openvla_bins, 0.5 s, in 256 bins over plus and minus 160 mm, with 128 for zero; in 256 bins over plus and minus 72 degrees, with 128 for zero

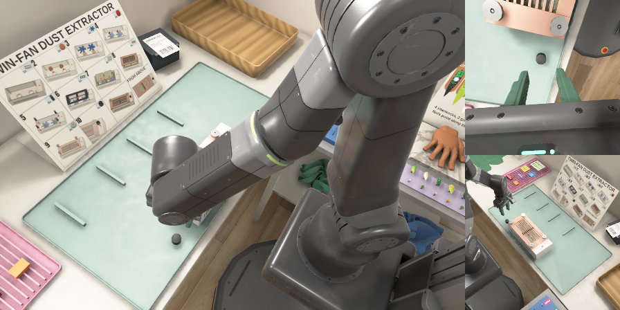R -120 140 703, -12 57 82, 96 27 -5, 40. Base. Camera 790, 12 -57 -82

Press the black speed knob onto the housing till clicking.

120 151 153 128 128 128 93 128 128 128
